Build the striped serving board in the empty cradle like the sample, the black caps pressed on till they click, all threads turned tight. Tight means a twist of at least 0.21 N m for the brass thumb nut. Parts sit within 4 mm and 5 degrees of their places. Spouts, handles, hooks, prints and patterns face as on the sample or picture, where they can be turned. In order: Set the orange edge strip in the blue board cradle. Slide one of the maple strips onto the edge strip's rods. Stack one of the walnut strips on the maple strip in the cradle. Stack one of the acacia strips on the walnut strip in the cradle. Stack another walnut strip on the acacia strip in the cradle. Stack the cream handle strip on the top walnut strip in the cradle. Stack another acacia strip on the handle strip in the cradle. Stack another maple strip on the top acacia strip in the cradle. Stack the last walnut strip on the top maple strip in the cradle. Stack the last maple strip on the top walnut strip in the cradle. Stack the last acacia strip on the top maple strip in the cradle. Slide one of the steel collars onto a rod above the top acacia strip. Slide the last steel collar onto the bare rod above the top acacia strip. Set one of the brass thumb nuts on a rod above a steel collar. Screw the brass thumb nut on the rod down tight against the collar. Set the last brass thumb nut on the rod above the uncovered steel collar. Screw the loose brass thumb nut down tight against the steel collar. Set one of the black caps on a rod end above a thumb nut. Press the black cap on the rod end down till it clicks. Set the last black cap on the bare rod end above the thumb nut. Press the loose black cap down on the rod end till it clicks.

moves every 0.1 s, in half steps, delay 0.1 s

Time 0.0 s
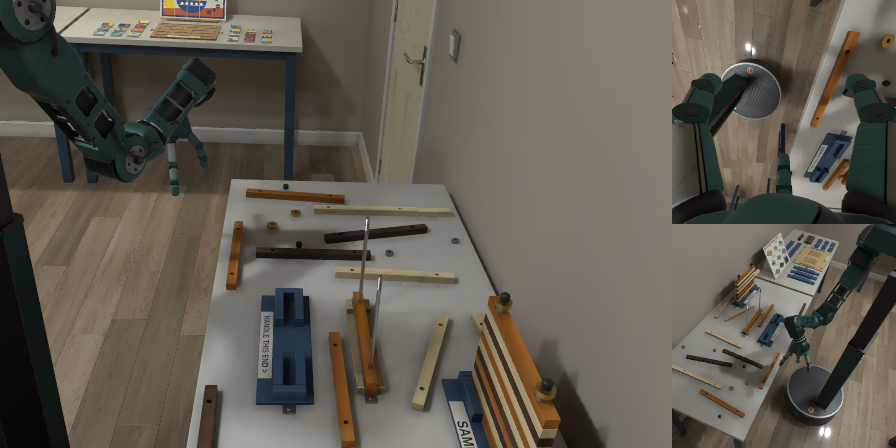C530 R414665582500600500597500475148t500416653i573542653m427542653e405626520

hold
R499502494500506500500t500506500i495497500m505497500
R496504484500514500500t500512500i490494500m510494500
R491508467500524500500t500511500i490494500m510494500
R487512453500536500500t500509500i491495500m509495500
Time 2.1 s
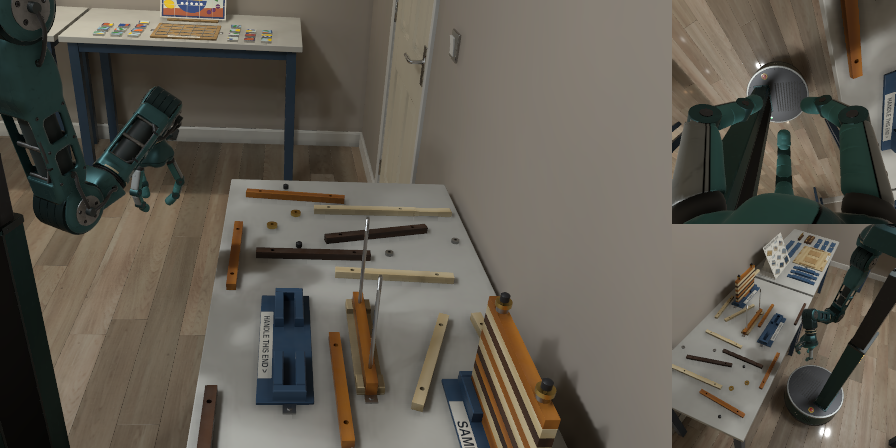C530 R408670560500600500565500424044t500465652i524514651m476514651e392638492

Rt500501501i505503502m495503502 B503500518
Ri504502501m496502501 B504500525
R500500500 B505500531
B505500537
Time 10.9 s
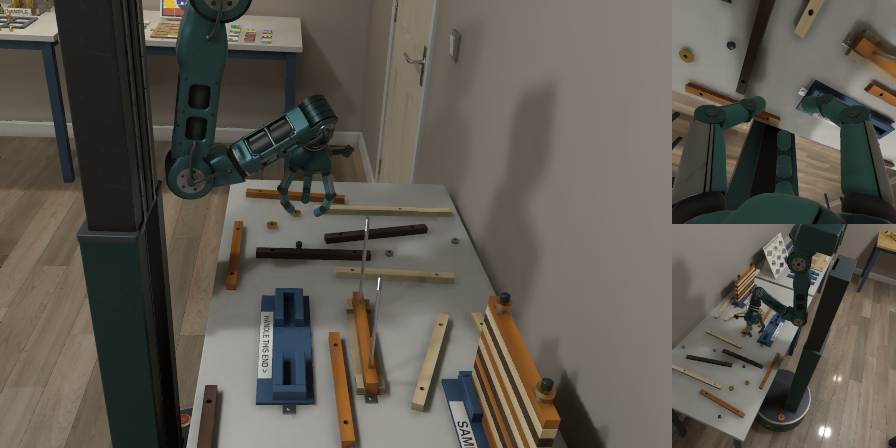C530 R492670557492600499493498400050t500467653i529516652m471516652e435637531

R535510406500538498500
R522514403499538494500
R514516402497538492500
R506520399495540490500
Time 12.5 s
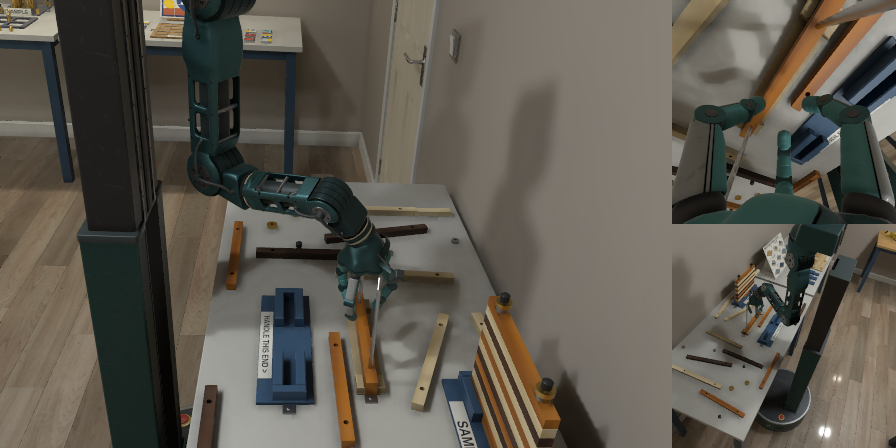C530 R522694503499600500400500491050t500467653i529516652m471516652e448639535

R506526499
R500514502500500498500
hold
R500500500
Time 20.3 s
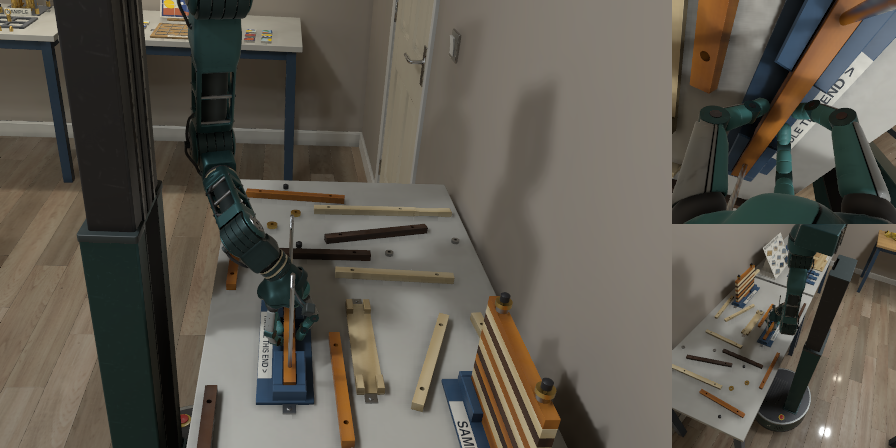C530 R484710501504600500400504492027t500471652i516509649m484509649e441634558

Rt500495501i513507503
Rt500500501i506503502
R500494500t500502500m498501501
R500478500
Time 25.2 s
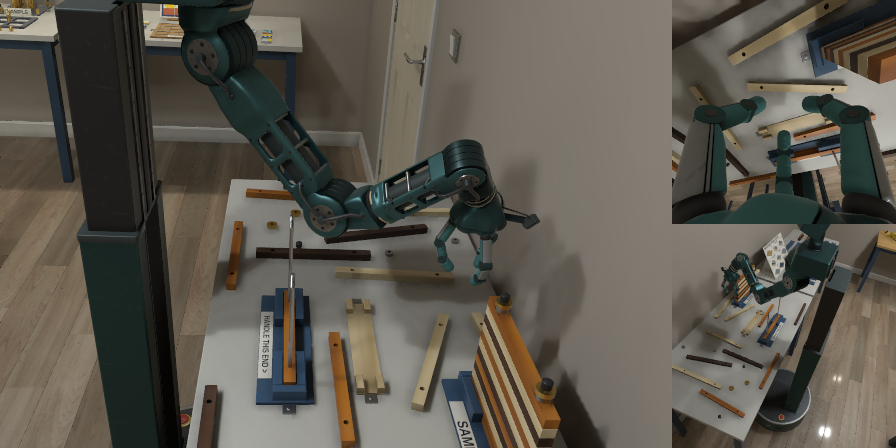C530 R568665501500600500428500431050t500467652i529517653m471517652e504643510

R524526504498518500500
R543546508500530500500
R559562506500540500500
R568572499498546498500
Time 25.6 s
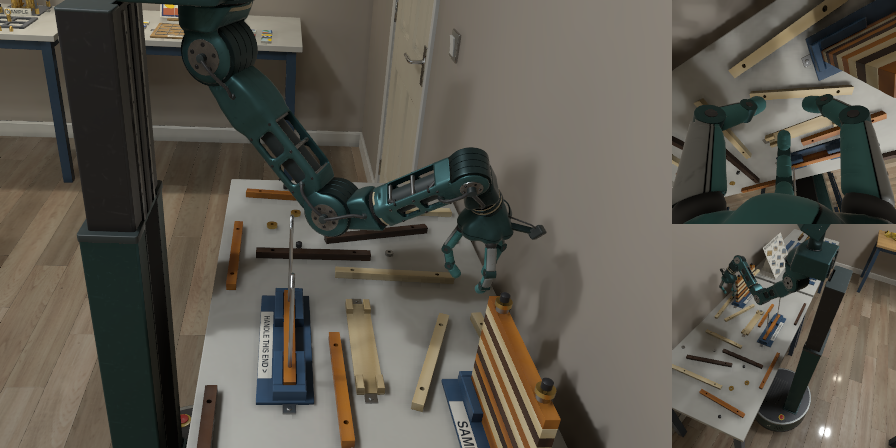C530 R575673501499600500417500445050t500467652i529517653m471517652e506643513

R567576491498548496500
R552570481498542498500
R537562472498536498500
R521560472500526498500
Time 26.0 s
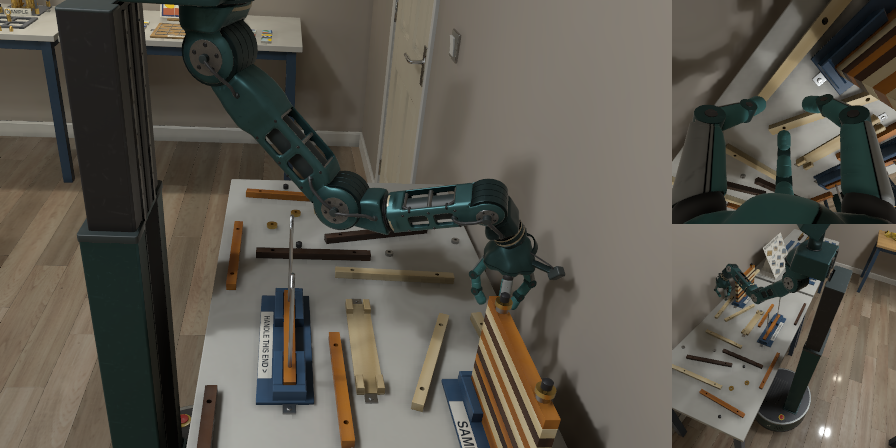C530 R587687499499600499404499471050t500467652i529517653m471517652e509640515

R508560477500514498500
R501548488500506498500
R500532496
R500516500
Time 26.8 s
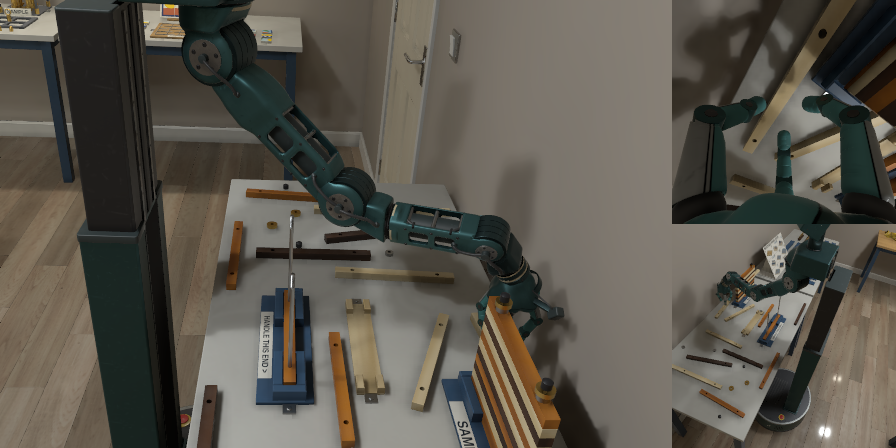C530 R590701495500600499401499484050t500467652i529517653m471517652e510638513

R498524498
R498534498
R498538498500500498500
R500534500
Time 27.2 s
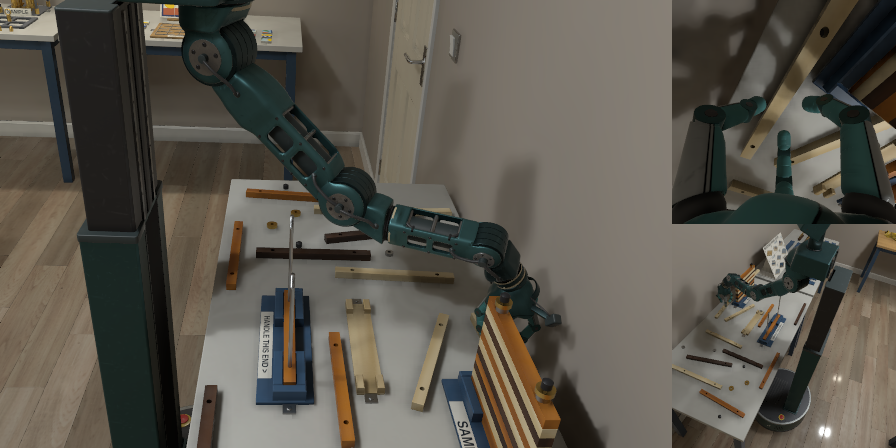C530 R590706494499600499401499485050t500467652i529517653m471517652e511638513

R500526500
R500518500
R500516500
hold
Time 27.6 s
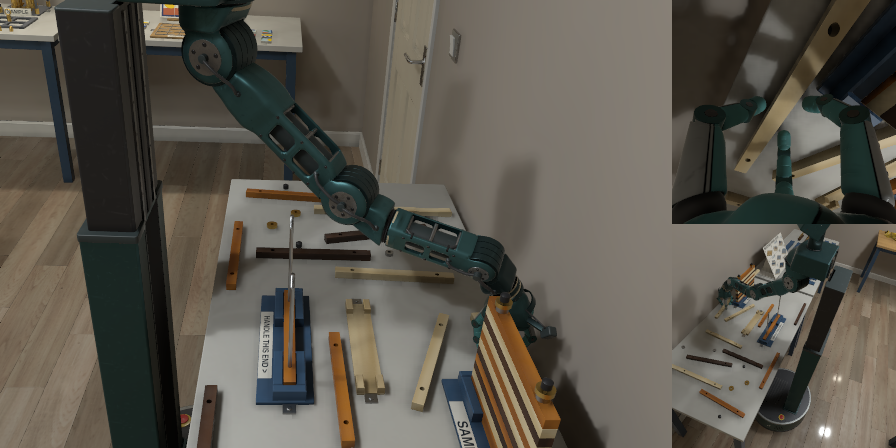C530 R589713494500600499401500485050t500467652i529517653m471517652e512636512

hold
hold
Rt500505500i495497500m505497500
Rt500511500i490494500m510494500
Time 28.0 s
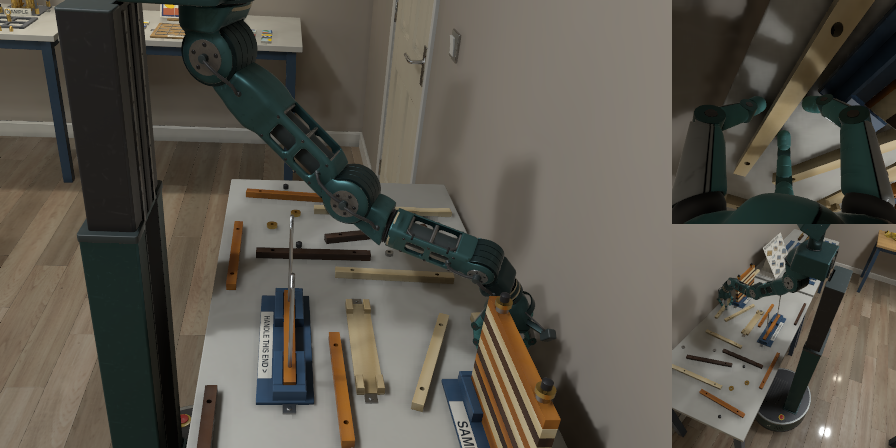C530 R589713494500600499401500485049t500467652i529517653m471517652e512636512

Rt500512500i489494500m510494500
Rt500512500i489494500m511494500
Rt500502499i496498498m503498498
Rt500507495i490494493m510494493
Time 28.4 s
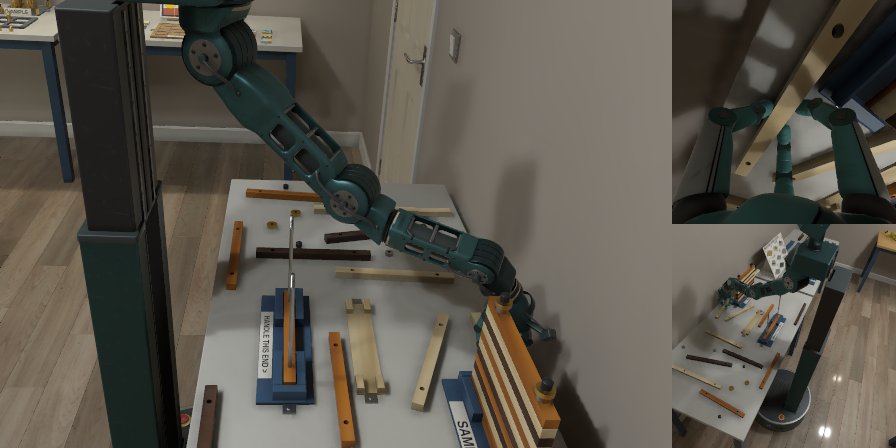C530 R590713494500600499401500485029t500477654i520511654m480511654e512636512

Rt500513492i484491489m516491489
hold
R500494500t500516493i486492493m513492493
R500484500i488493494
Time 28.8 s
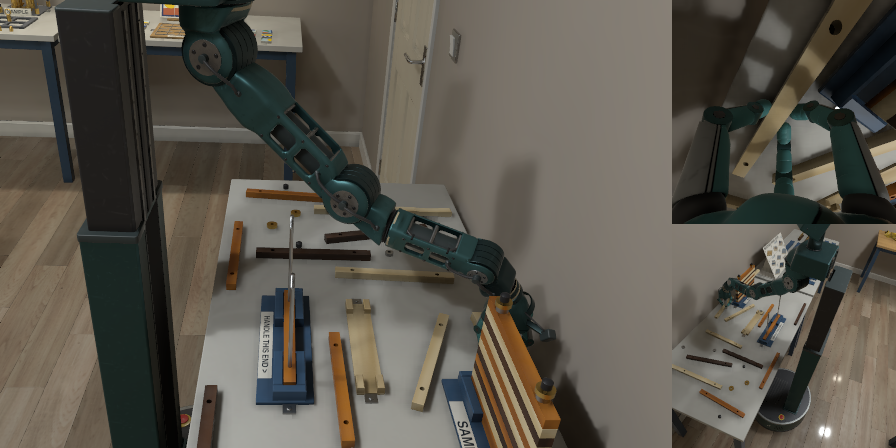C530 R589713494500600499401500485021t500474652i514508649m486508648e512636512

R498470504m511494495
R499454512502498500500
R495444529500492500500
R489440553500486502500
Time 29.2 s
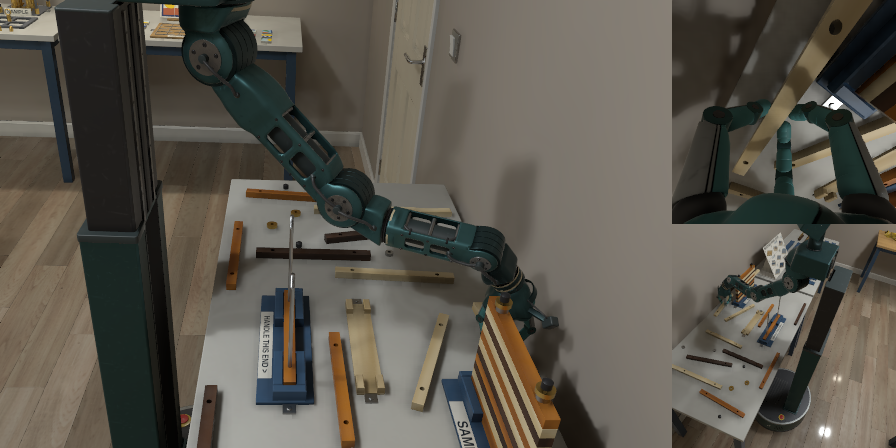C530 R589706496501600500401501484020t500474652i512507649m488507649e510639514

R486440578500480502500
R481440594500474502500
R478442603500472504500
R477442605500472504500
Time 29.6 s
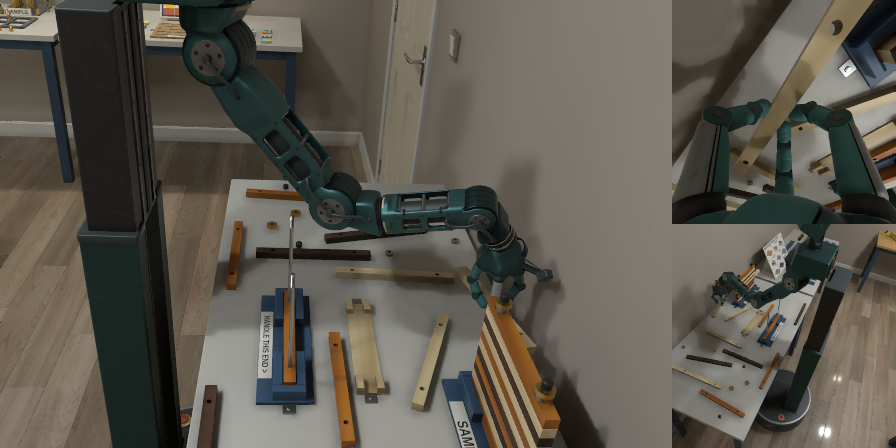C530 R586693514500600499405499467020t500474652i512507649m488507649e506645521

R475444605502472502500
R473446605502472502500
R471448606502474502500
R469450606502474500500
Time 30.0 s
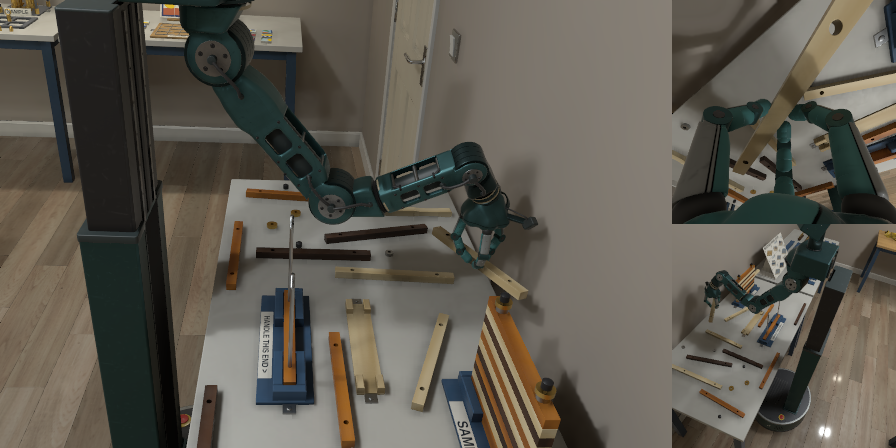C530 R580680537499600499414498448020t500474652i512507649m488507649e504647530

R467450606502474498500
R467450606502474498500
R467452606502474500500
R467452606500474500500
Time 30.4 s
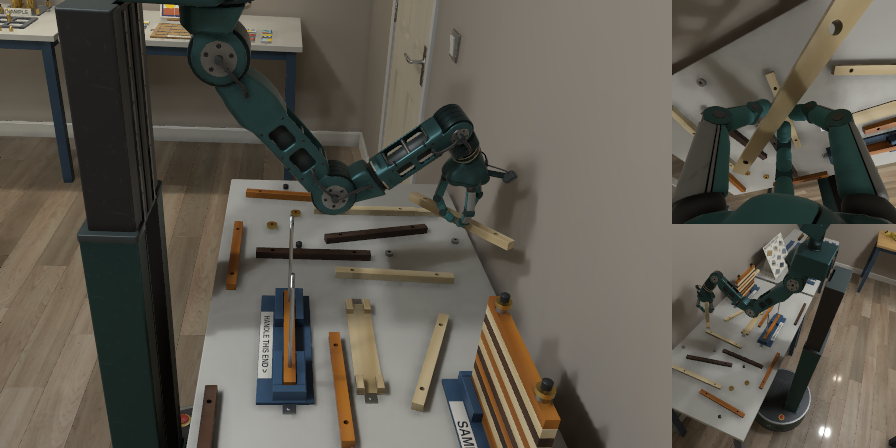C530 R572668564500600500428500430020t500474652i512507649m488507649e504646542

R469452606500476500500
R469452606500476500500
R469452606500474502500
R467452606502474502500
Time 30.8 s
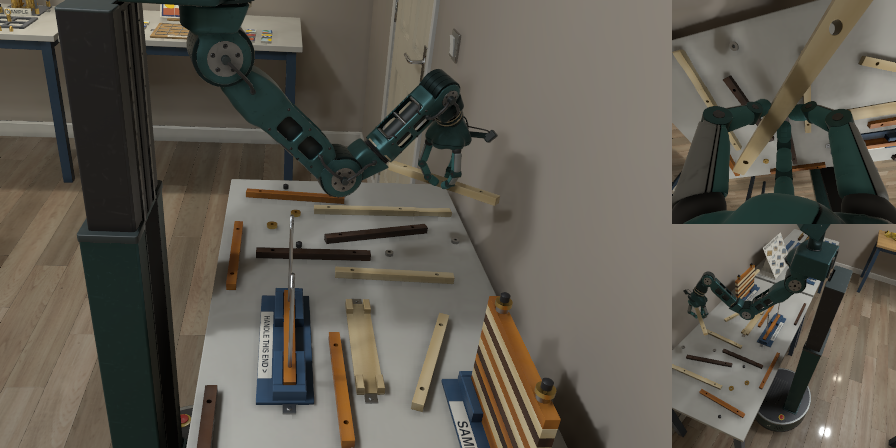C530 R566659584501600499441500419020t500474652i512507649m488507649e506643552

R468454602502476500500
R471456593500478500500
R476462579500480500500
R480470564502484500500
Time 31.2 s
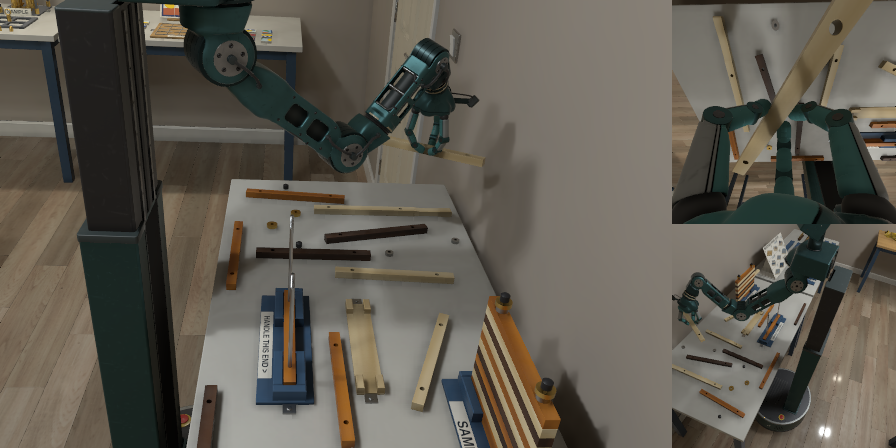C530 R559649606501600499456500410020t500474652i512507649m488507649e508636565

R485478548502488502500
R489482531500492502500
R494490517500496500500
R499496506
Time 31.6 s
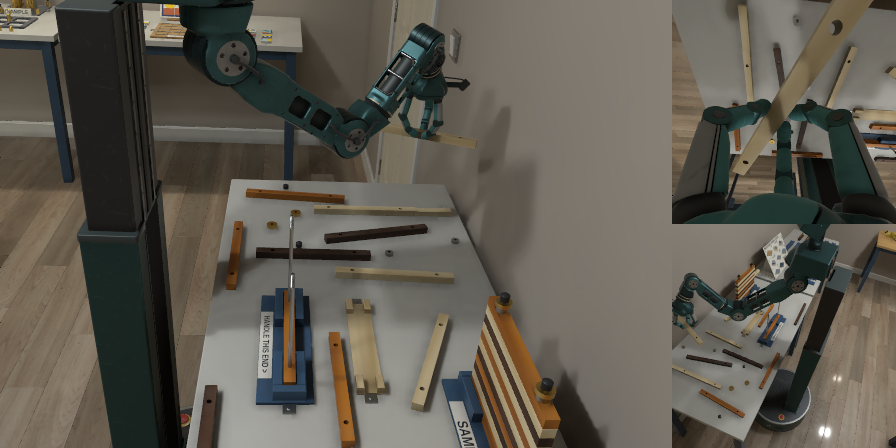C530 R556645616500600499464499407020t500474652i512507649m488507649e509630572

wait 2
Ri490494494m510494493
R500500500
B498500495
B494500488
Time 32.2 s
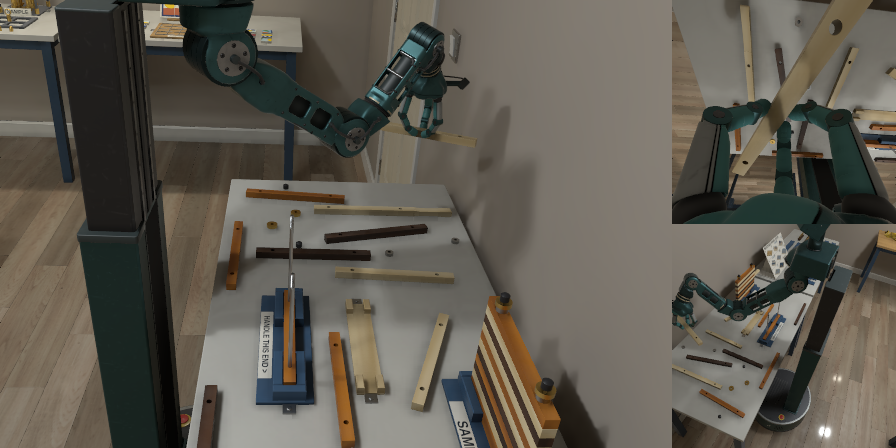C530 R556644616500600500464500407019t500474652i512507649m488507648e509630572

B489500478
B485500469
R496496496 B481501461
B477501453
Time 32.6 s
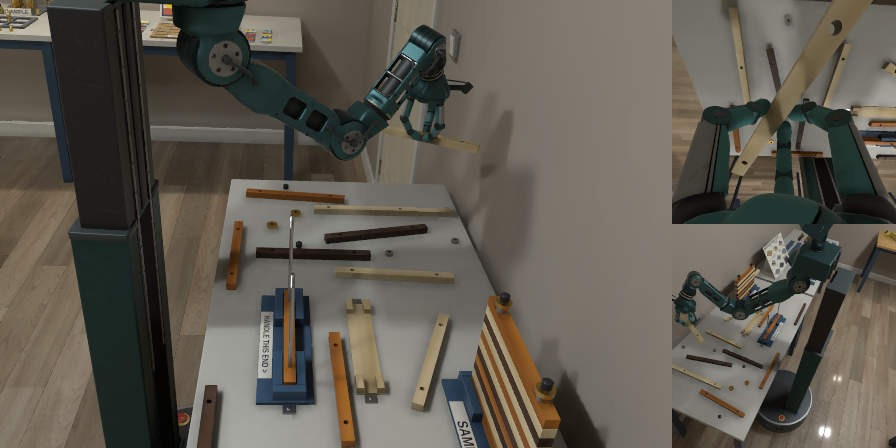C530 R557645609500600500458500409019t500473653i512507649m489507648e506630567

R500498498i491494495m509494495 B474501448
B471502441
R500498498 B468502434
B466502431
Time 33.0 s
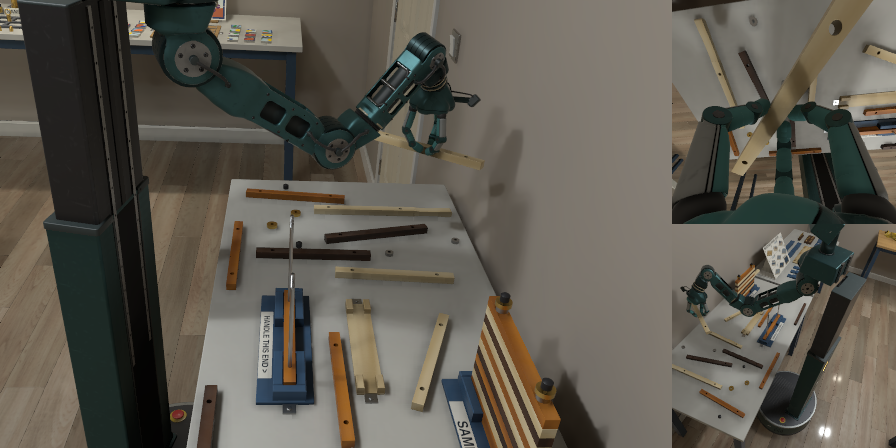C530 R556645587500600500444500417019t500473653i512507649m489507648e500630555

B463502428
Rt500518493i492494495m508494495 B462503423
Ri492494495m508494495 B461503421
Ri492494495m508494495 B461503420
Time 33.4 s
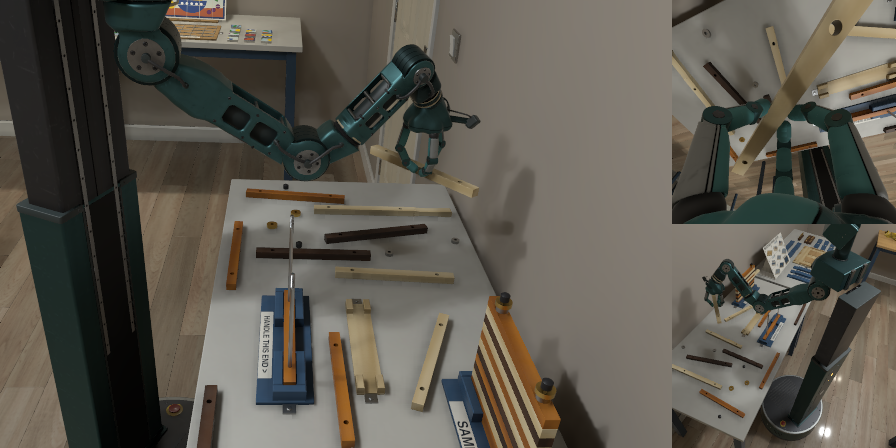C530 R549644558500600500427500432019t500473653i512507649m489506648e487630540

Ri492493495m508494495 B460503420
Ri492493495m508494495 B461503421
Ri492493495m508494495 B461503423
Ri492493495m508494495 B463503426
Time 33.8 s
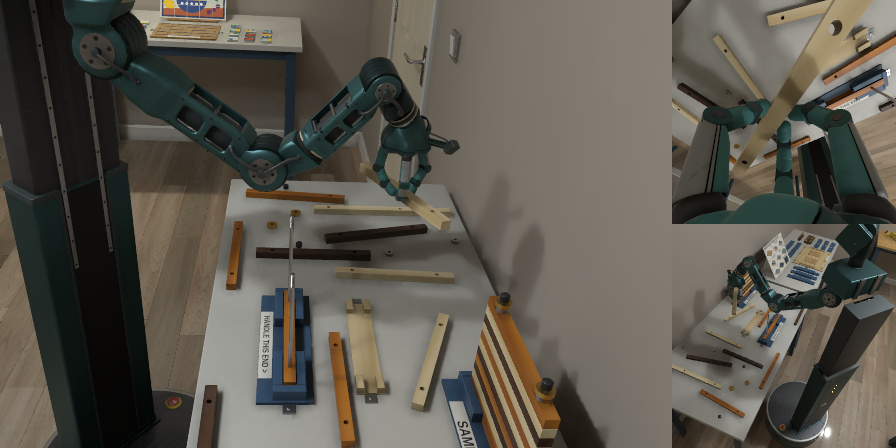C530 R532644527500600500411500454019t500473653i512507649m489506648e465630525

Ri492493495m508494495 B465503430
Ri492493495m508494495 B467503434
Ri492493495m508494495 B470502440
Ri492493495m508494495 B473502447
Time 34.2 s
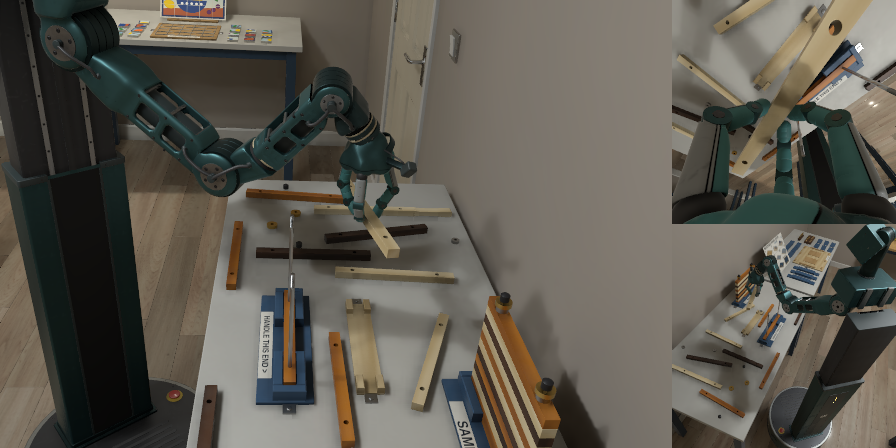C530 R515644508500600500404500472019t500473653i511507649m489506648e452630520

R502502502i492493495m508493495 B476502453
Ri492493495m508493495 B480502460
Ri492493494m508493495 B484501469
R502500500i493493495m507493495 B488501477
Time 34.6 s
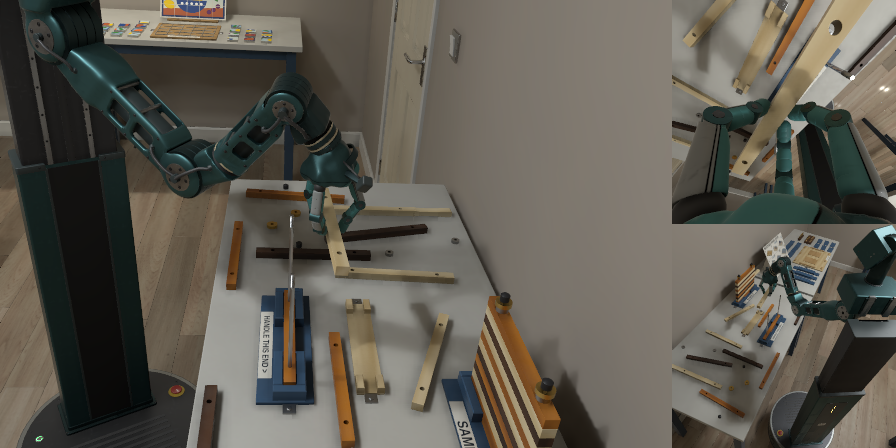C530 R498644496500600500401500488019t500473653i511507649m489506648e437630517

Ri493492495m507493495 B492501484
R502500502i493492495m507493495 B497501492
R502500500i493492495m507493495
Ri493492495m507493495
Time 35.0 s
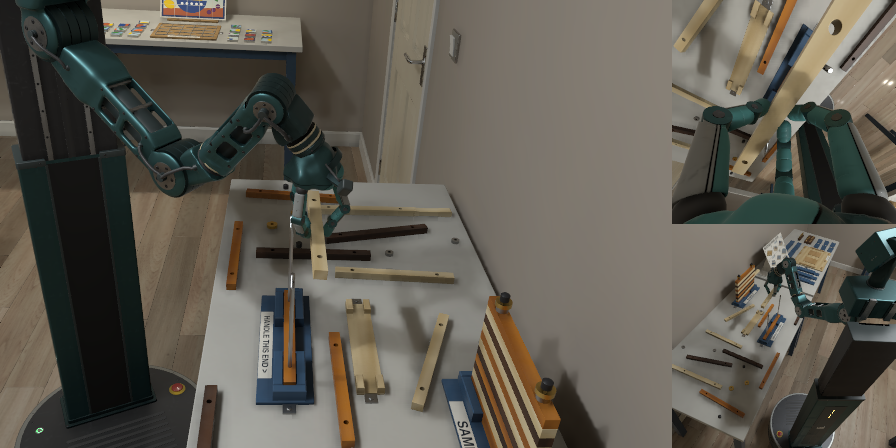C530 R495644494500600500400500492019t500473653i511507649m489506648e434630517

Ri493492495m507493495
Ri493492495m507493495
Ri493492495m507493495
Ri493492495m507493495
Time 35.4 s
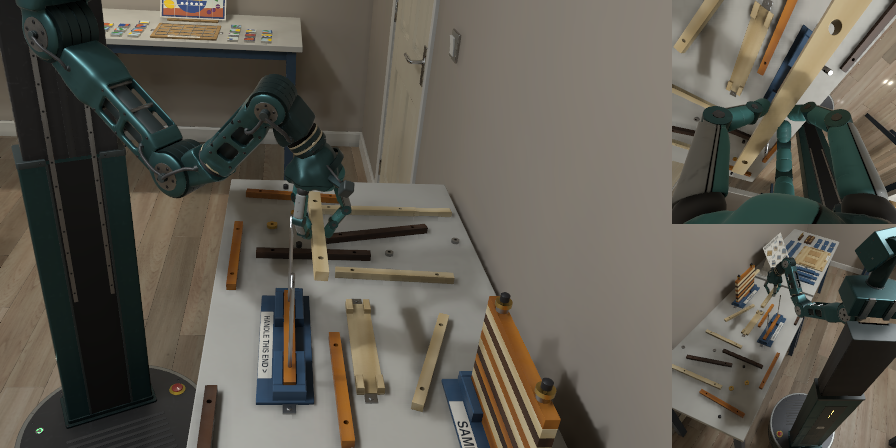C530 R495645493500600500400500492019t500473653i511507649m489506648e435630517

Ri493492495m507493495
Ri493492495m507493495
Rt500519492i494492495m507492495
Ri494492495m507492495 B500500500
R488498505i494491495m506492495
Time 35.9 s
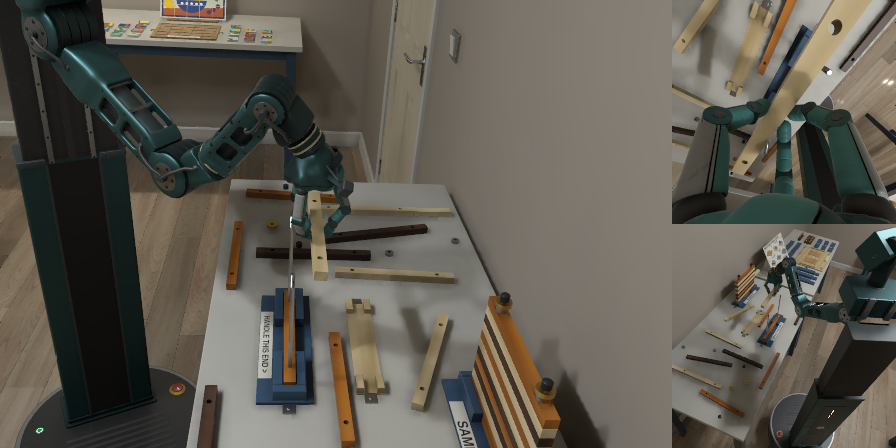C530 R495645493500600500400500492019t500473653i511507649m489506648e434630517

R473496511500500498500i494491495m506492495
R455496517502502496500i494491495m506492495
R444494522501502494500i494491495m506492495
R448502521501500494500i494491495m506492495
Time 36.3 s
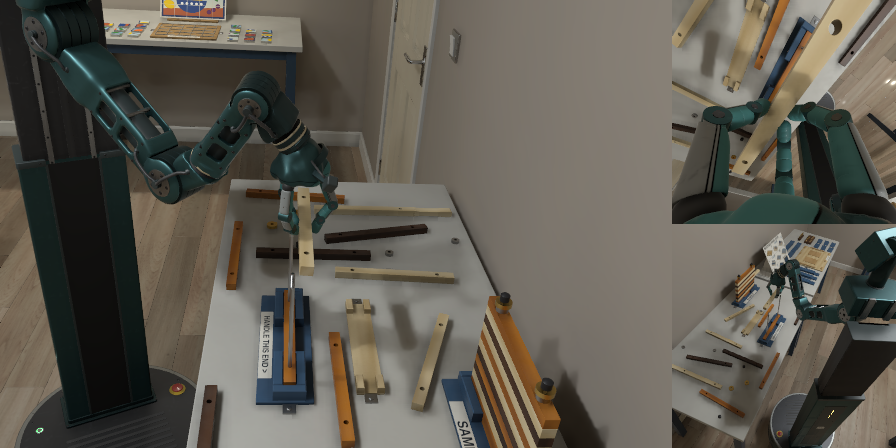C530 R488644496502600500400502493019t500473653i511507649m489506648e431634518

R460512518502500496500i494491495m506492495
R477520510i494491495m506492495
R492524503i494491495m506492495
R500518500i494491495m506492495
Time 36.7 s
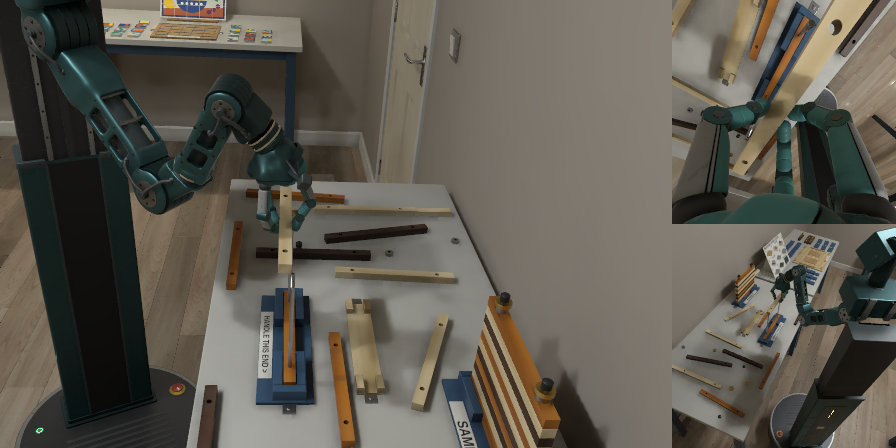C530 R480648499505600501400505493019t500473653i511507649m489506648e425642520

Ri494491495m506492495
Ri494491495m506492495
Ri494491495m506492496
Ri494491495m505492496
R502502500i494491495m505492496
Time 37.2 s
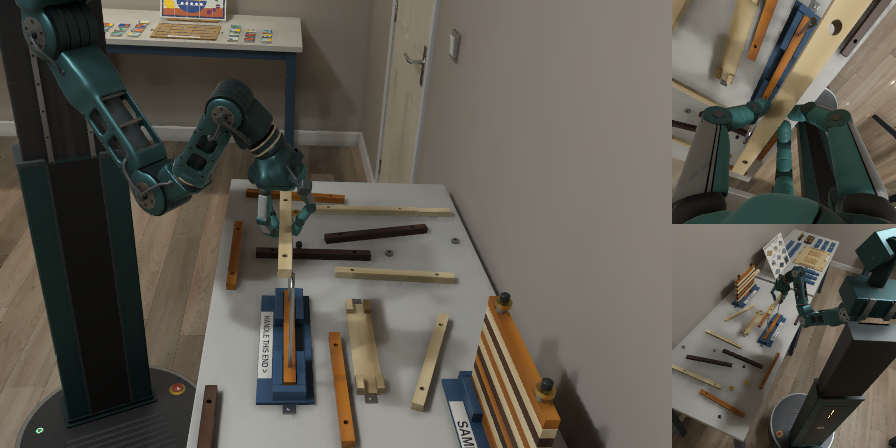C530 R480648499505600501400505493019t500473653i511507649m489506648e424642521

R508504499i495491495m505492495
R510506499i495491495m505492495
R510504499502500502500i495491495m505492496
R510504501i495491495m505492496
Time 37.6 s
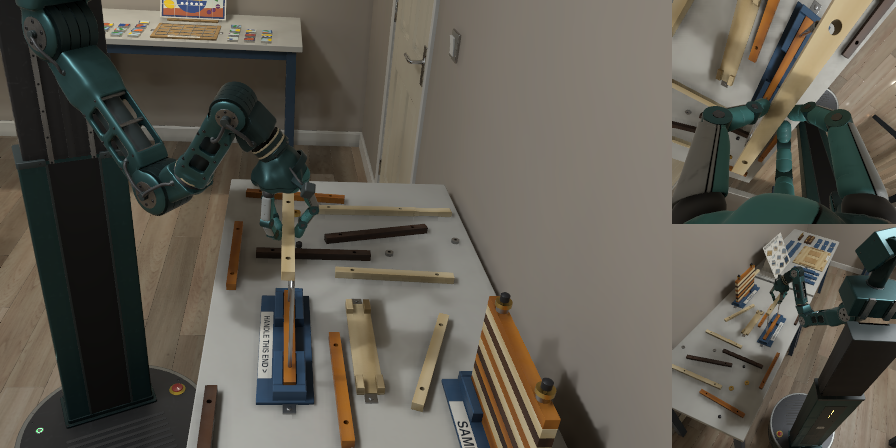C530 R482650499504600501400504493019t500473653i511507649m489506648e425642521

R510504501i495491495m505492496
R506506501i495491495m505492496
R502508500500500500500i495491495m505492496
R500510500i495491495m505492496
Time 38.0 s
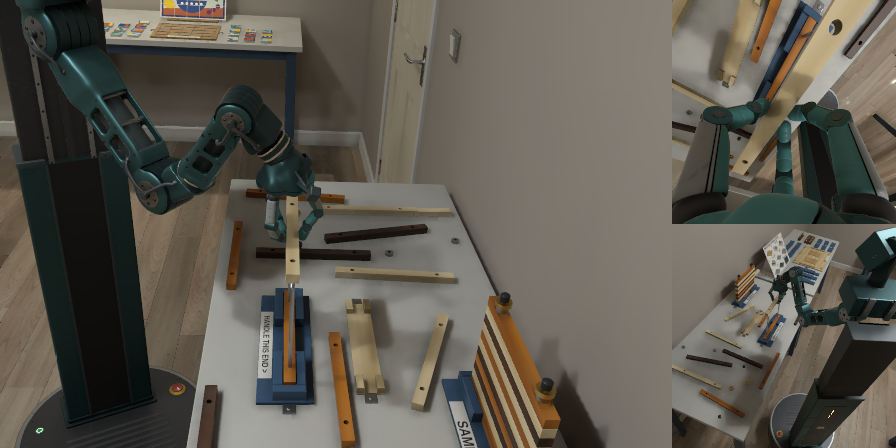C530 R484651499504600502400504493019t500473653i511507649m489506648e425642521

R500510500i495491496m505492496
R500510500i495491496m505492496
R500510500i495491496m505492496
R500510500i495490495m504492496
